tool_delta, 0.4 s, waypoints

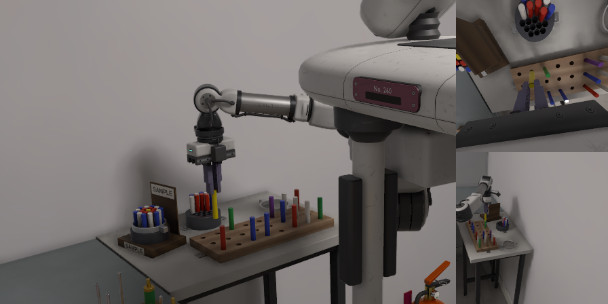R -62 438 1428, 0 100 0, 83 0 56, 10. Camera 576, -1 24 97, 100 6 0

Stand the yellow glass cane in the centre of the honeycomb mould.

R624535471500500500490
